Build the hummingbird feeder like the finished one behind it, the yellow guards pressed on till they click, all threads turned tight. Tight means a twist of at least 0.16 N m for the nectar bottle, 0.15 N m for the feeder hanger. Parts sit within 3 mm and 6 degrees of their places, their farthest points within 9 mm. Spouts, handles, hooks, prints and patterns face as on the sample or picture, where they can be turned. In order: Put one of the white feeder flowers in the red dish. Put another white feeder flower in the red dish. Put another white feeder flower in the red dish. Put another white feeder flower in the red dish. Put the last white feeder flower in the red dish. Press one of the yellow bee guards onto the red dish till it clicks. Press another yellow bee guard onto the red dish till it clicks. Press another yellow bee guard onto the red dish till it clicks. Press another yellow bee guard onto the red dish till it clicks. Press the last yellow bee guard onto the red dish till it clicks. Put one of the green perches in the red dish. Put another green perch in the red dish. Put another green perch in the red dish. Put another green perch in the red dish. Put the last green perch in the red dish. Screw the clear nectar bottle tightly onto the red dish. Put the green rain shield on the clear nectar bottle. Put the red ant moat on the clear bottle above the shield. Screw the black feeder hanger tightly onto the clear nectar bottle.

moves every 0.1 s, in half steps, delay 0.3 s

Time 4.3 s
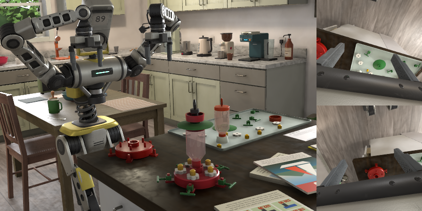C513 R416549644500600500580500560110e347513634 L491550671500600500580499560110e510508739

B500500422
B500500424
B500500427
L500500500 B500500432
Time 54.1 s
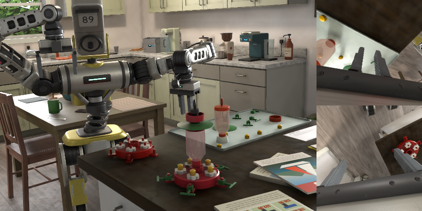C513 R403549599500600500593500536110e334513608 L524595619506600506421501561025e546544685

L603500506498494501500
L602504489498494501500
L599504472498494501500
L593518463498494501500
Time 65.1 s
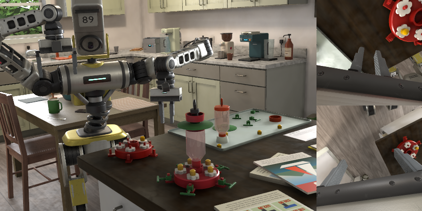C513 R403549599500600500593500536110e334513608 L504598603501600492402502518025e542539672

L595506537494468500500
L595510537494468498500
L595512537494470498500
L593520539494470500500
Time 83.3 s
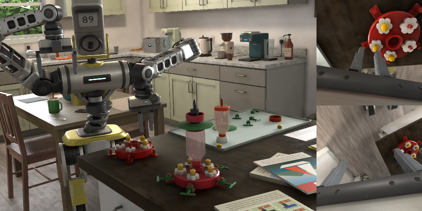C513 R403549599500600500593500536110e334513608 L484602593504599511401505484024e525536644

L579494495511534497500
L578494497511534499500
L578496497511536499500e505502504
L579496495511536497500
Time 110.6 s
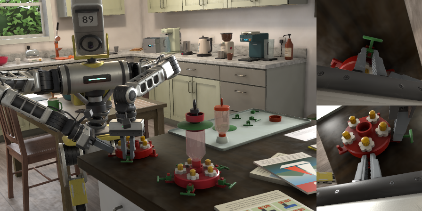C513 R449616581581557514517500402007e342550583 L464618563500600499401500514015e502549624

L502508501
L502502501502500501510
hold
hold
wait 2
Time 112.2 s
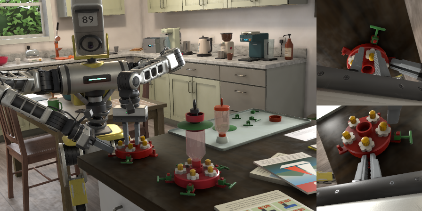C513 R449616581581557515518500402007e342550583 L471604570500600500401500515025e513540632

L570496578
L570498578502502501500
L570500578
L573502577502502499500
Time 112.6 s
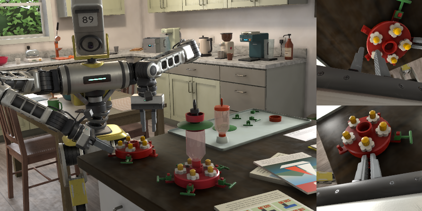C513 R449616581581557515518500402007e342550583 L486600587500600499401500516025e529536649

L573502575502504499500
L575502571e538520593
L576502571500502500500e531522597
L579500570500502500500e523528595
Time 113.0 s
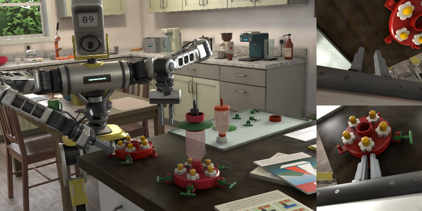C513 R449616581581557515518500402007e342550583 L502600604500600500402500518025e541540669

L580500566
L581502564502502501500
L583502563501504498500
L584500561
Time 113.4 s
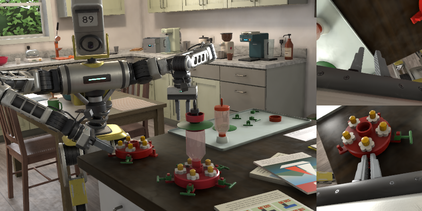C513 R449616581581557514518500402007e342550583 L519600620500600500402500520025e547546690

L584500559
L587502558502502501500
L589502557
L591502553501502498500
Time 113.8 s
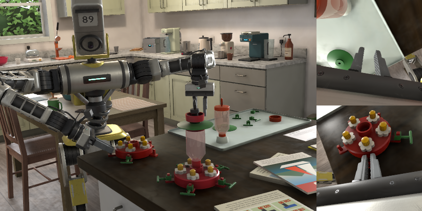C513 R449616581581557515518500402007e342550583 L538600634500600500402500521025e546556707

L591502553501502498500
L591506553501502498500
L591510553501502498500
L589516550
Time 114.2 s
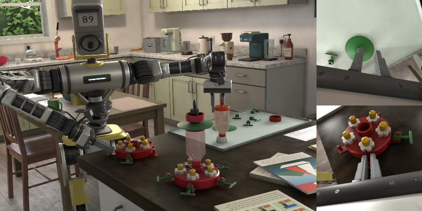C513 R449616581581557515518500402007e342550583 L557600646500600500403500523025e544562716

L585524549500502500500e496510505
L576538544501504498500e497510503
L562548536e498506501
L540546520e499504498
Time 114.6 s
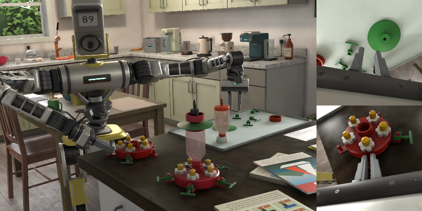C513 R449616581581557515518500402007e342550583 L577603658499600500403499524025e543564719

L517536507
L504520501
L500506500500500500500
hold
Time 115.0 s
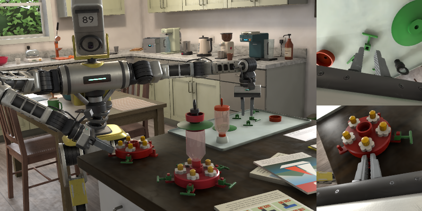C513 R449616581581557515518500402007e342550583 L588613664500600500403500525025e543566720

hold
L500510500
L502522501
L502526501
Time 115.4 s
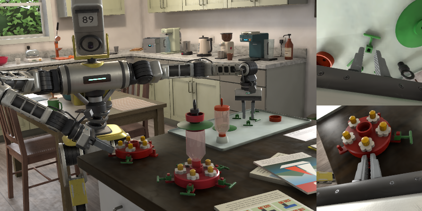C513 R449616581581557515518500402007e342550583 L589614664500600500403500526025e543566720

L500522500
L498514499
hold
hold
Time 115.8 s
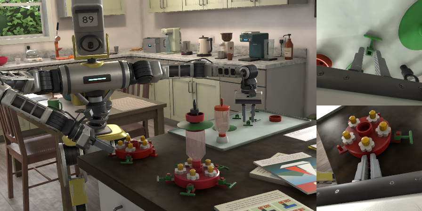C513 R449616581581557515518500402007e342550583 L589619664500600500403500526025e542566720

L500500500500500500482
hold
hold
hold
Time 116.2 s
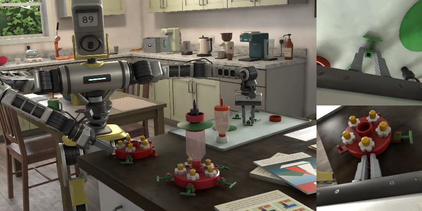C513 R449616581581557515518500402007e342550583 L589620664500600500403500526015e542566720

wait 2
L497486497500506500500
L488472492500512500500
L460468481500524500500
L432472469500536500500
L416476460500544500500
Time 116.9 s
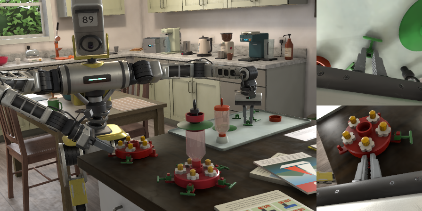C513 R449616581581557515518500402007e342550583 L588618664500600500404500529015e542566720

L407482455499550502500
L401486453499552502500
L399488453500550500500
L401490453499550502500
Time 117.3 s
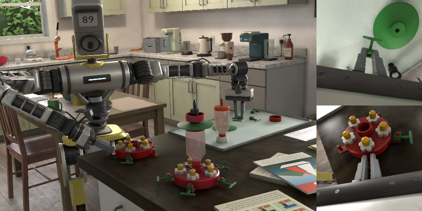C513 R449616581581557515518500402007e342550583 L573612657501600500416501554015e542566721

L401490453499550502500
L401492453499550502500
L401494453500552500500
Re502500501 L401494453500552500500e514460440
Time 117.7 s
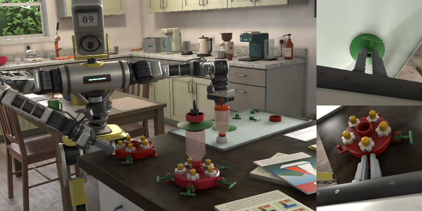C513 R449616581581557514517500402007e342550583 L551609646500600500443500582015e544563717

L399494453499550502500
L402492451499550502500
L402496451499550502500
L402496451499550502500e494454404
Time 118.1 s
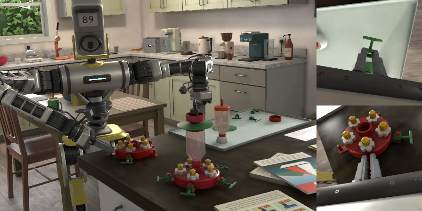C513 R449616581581557515518500402007e342550583 L529608636501600500479500598015e547555704

L401496453500550500500e485450399
L402496451500550500500
L402498451499550502500
L402500451499550502500
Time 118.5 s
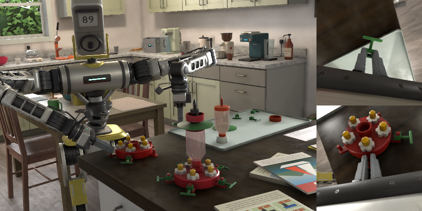C513 R449616581581557514517500402007e342550583 L508607626501600500517499598015e546544683

L402500451499550502500e450478397
L402502451499550502500e442482401
L404506452498550501500e438492408
L407510455498548501500e436502416
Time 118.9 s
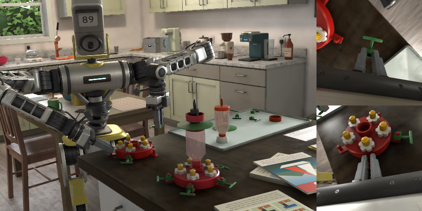C513 R449616581581557514517500402007e342550583 L486607615501600501553499584015e537538660

L416514460500544500500e437508426
L440520469500534500500e453512448
L466522481499522502500
L486514492498510501500
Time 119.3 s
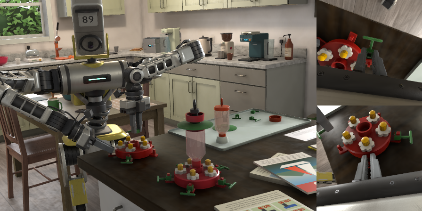C513 R449616581581557514517500402007e342550583 L465608605501600500581499559015e523538641

hold
L502500501500500500500
hold
hold
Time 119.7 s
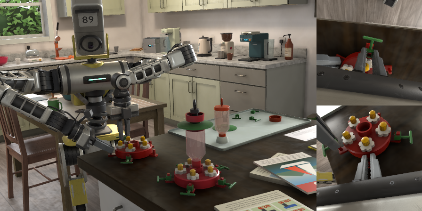C513 R449616581581557515518500402007e342550583 L458612602500600500588500547015e519540637

hold
hold
L500506500500502500500
L500514500
L500518500
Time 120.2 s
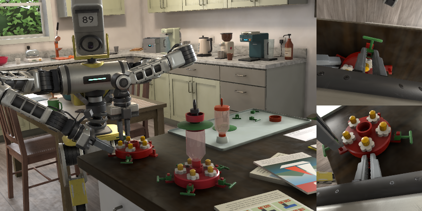C513 R449616581581557514517500402007e342550583 L458612602500600500588500547015e519540637

L500518500
L500520500
L500524500
L500526500
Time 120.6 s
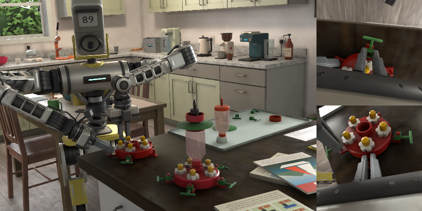C513 R449616581581557514518500402007e342550583 L458615602500600500589500546015e519541636

L502524501
hold
L500512500
hold
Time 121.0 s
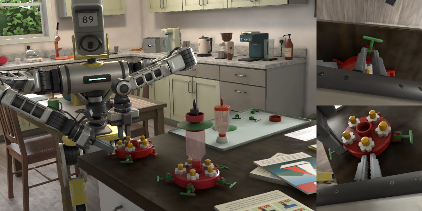C513 R449616581581557514518500402007e342550583 L458618602500600500589500546015e519543635

hold
L500506500
L500502500502500501510
L500500500
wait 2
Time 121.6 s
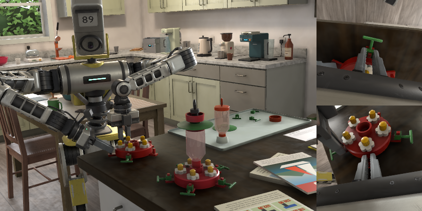C513 R449616581581557514518500402007e342550583 L458618602500600500589500546016e519543635

hold
hold
L500484500
L503466503500498500500
L515452511500488500500
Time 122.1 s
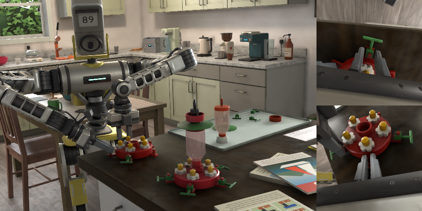C513 R449616581581557515518500402007e342550583 L458618602500600500589500546025e519543635

L529446521500476500500
L552452541500464500500e545466560
L571462555500456500500
L582474561500454500500
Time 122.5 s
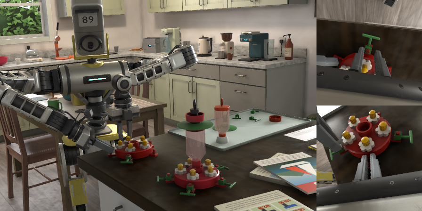C513 R449616581581557515518500402007e342550583 L460610603500600500586500552025e522539640

L585482564500456500500
L585488564502456501500
L585490564502454499500e546514608
L585494564501454498500
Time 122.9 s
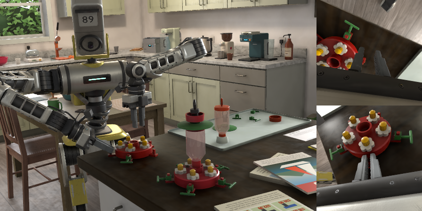C513 R449616581581557515518500402007e342550583 L476603615500600500565500576025e536536660

L583496563500454500500
L585496564502454501500
L587498564502456499500
L587500564502456499500
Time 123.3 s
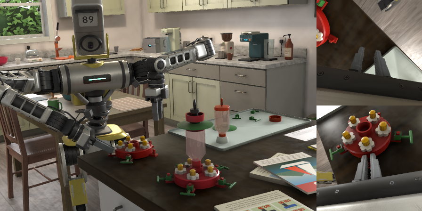C513 R449616581581557515518500402007e342550583 L495601629500600499535501594025e545543685

L588500562501454498500
L588500562501454498500
L587502564502454499500
L587502564502454499500e468566570
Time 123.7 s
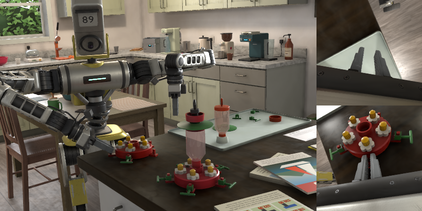C513 R449616581581557515518500402007e342550583 L513600643499600500501500600025e546557710

L589504565501454498500e464560562
L590504563501454498500e464534556
L589504565502454499500e467508553
L589506565502456499500e469494547
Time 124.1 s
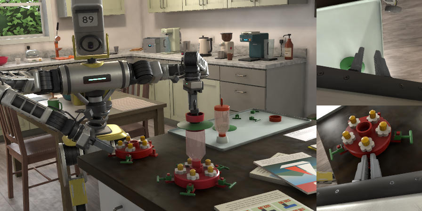C513 R449616581581557515518500402007e342550583 L532600657499600499467500594025e539572727

L589508565502454499500e473484540
L589510565502454499500e477472535
L589512565501454498500e478468531
L590516563501454498500e482458526
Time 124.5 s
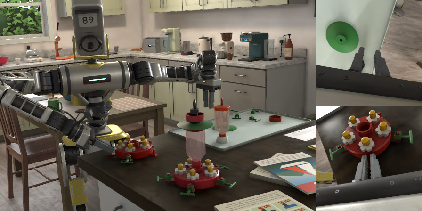C513 R449616581581557514518500402007e342550583 L551601671499600499437500577025e531572738

R500500500500500500500 L586522562501456498500e489464515
L579530557501458498500
L569538548501460498500
L546540533501470498500
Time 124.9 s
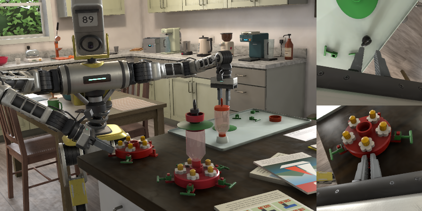C513 R449616581581557514517500402007e342550583 L570605686499600500414499551025e528564743

L524534516502482499500
L509520505502490499500
hold
L500500500
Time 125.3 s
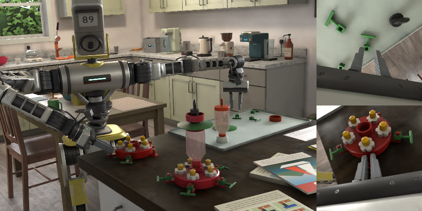C513 R449616581581557515517501402007e342550583 L582613695499600500404499527025e528563742

hold
L500502500
L501510498498502499500
L501520498
L501526498
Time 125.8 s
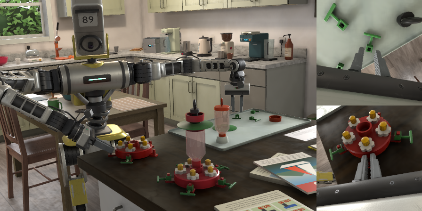C513 R449616581581557515517501402007e342550583 L582614695500600500403500524025e528563742

L500524500
L500514500
hold
hold
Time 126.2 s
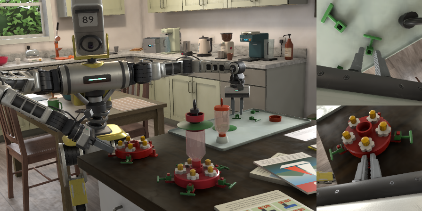C513 R449616581581557515517501402007e342550583 L582619695500600500403500525025e528563743

L500500500500500500482
hold
hold
hold
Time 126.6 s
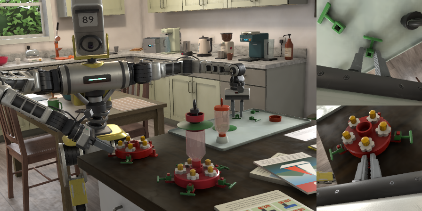C513 R449616581581557515517501402007e342550583 L582620695500600500403500525022e528563743

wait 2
L500484500500498500500e500504500
L497464495500494500500e500504500
L489442482500488500500e506502494
L481428465500482500500
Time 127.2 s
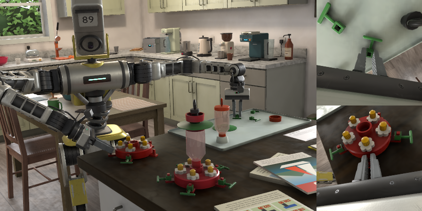C513 R449616581581557515517501402007e342550583 L582618695500600500403500524015e528564743

L469432444500478500500
L456446426500476500500
L451462414500476500500
L448476409499476502500
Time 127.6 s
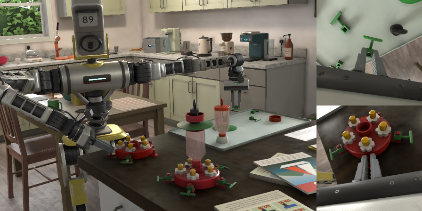C513 R449616581581557515517500402007e342550583 L578604687501600499401501512015e530563740

L447486406499474502500
L448494405499474502500
L447498406500474500500
L444500408500476500500
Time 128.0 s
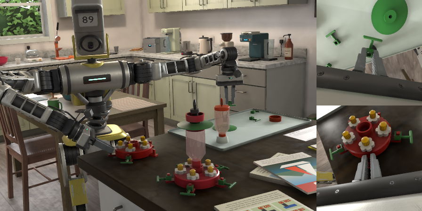C513 R449616581581557515517501402007e342550583 L567598667501600500400501493015e537562731

L442500409499476502500
L440500409499474502500
L440500410498474499500
Re500502500 L436500414498476499500e516490419
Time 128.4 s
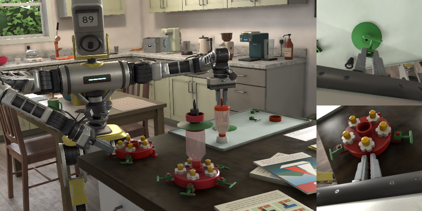C513 R449616581581557515517501402007e342550583 L555598647500600500403500475015e544561716

L434500415500476500500
L433498417500474500500
L431500418499474502500
L428500420498474501500
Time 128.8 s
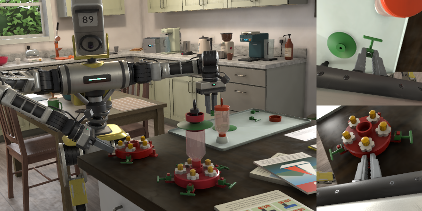C513 R449616581581557515517501402007e342550583 L541598627501600500410501457015e548559698

L425500423500476500500
L425500425500476500500
L423502424500474500500e474488413
L422502426498474499500
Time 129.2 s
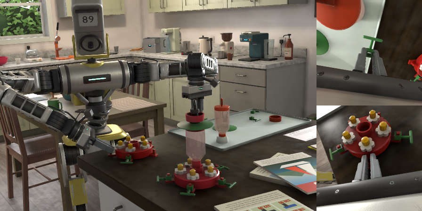C513 R449616581581557515517501402007e342550583 L525598610500600500420500441015e547558677

L420502427498476499500
L420506427499476502500
L422516428499476502500
L425524431498476499500
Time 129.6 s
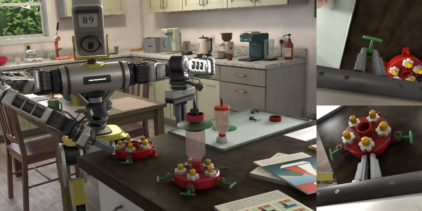C513 R449616581581557514517500402007e342550583 L507598593501600500432501426015e539556657

L433536440498476499500
L442546449500478500500
L466548469500484500500
L486538485498490501500
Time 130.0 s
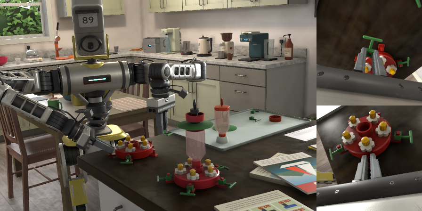C513 R449616581581557515517501402007e342550583 L491604578501600500447500415015e527557640

L497522497
L500506500500498500500
hold
hold
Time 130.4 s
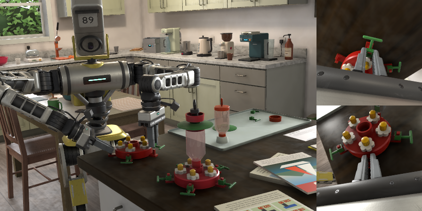C513 R449616581581557515517500402007e342550583 L486612574500600499455500411015e523561636

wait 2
L502506501500502500500
L502512501
L502516501
L500516500
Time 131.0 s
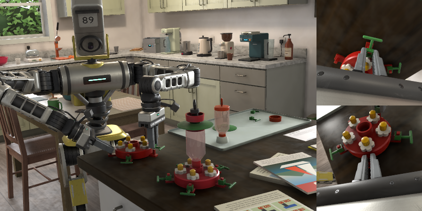C513 R449616581581557515517501402007e342550583 L486612574500600500455500411015e523561636

L500516500
L500520500
L502522501
L502524501
